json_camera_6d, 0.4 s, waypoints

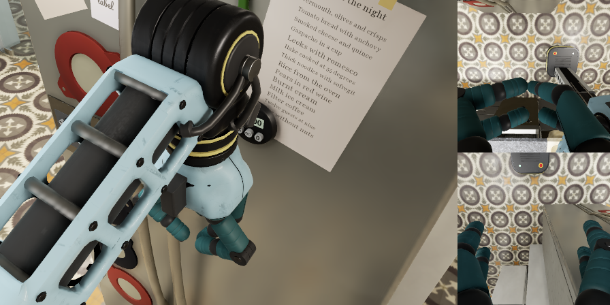R 296 214 316, -5 75 66, -85 -38 36, 112, tips 19 -66 131, 19 66 131, -19 66 131, -19 -66 131. L -26 87 439, -3 71 70, 85 39 -36, 0, tips 2 0 132, 19 -14 107, -19 -13 106, -19 13 106. Camera 1876, 5 -74 -67
{"right": {"position": [0.296, 0.214, 0.316], "rotation": [-0.525, 0.545, -0.654, -0.849, -0.383, 0.363], "gripper": 0.112, "thumb": [0.019, -0.066, 0.131], "index": [0.019, 0.066, 0.131], "middle": [-0.019, 0.066, 0.131], "ring": [-0.019, -0.066, 0.131]}, "left": {"position": [-0.026, 0.087, 0.439], "rotation": [0.526, -0.585, 0.617, 0.850, 0.387, -0.358], "gripper": 0.000, "thumb": [0.002, 0.000, 0.132], "index": [0.019, -0.014, 0.107], "middle": [-0.019, -0.013, 0.106], "ring": [-0.019, 0.013, 0.106]}}

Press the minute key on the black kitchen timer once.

{"right": {"position": [0.295, 0.213, 0.316], "rotation": [-0.526, 0.546, -0.653, -0.849, -0.383, 0.364], "gripper": 0.112, "thumb": [0.019, -0.066, 0.131], "index": [0.019, 0.066, 0.131], "middle": [-0.019, 0.066, 0.131], "ring": [-0.019, -0.066, 0.131]}, "left": {"position": [-0.032, 0.069, 0.497], "rotation": [0.507, -0.784, 0.357, 0.851, 0.391, -0.350], "gripper": 0.000, "thumb": [0.001, -0.001, 0.132], "index": [0.019, -0.013, 0.105], "middle": [-0.019, -0.013, 0.106], "ring": [-0.019, 0.013, 0.106]}}
